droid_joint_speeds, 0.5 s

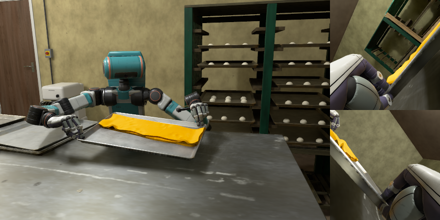R joints 101 15 -63 30 138 -61 -80, 806 -19 88, 30 61 -73, 16 73 67, 0, tips 14 44 119, 21 55 121, 6 55 122, -8 29 64, -17 31 56. L joints 29 53 19 121 34 -63 12, 600 450 87, 65 23 -72, -74 2 -67, 0, tips 15 -42 120, 23 -52 120, 6 -55 122, -8 -29 63, -17 -31 56. Torso joints 181. Camera 1801 401 424, -97 -9 -22, -8 100 -2

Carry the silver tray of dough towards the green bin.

[0.01, 0.01, 0.06, 0.26, -0.04, 0.25, 0.19, 1.00, 0.000, 0.000, 0.000, 0.000, 0.000, 0.000, 0.000, 0.000, 0.000, 0.000, 0.000, 0.000, 0.000, 0.000, 0.000, 0.08, 0.12, 0.11, -0.21, 0.25, 0.16, -0.16, 1.00, 0.000, 0.000, 0.000, 0.000, 0.000, 0.000, 0.000, 0.000, 0.000, 0.000, 0.000, 0.000, 0.000, 0.000, 0.000, 0.000]
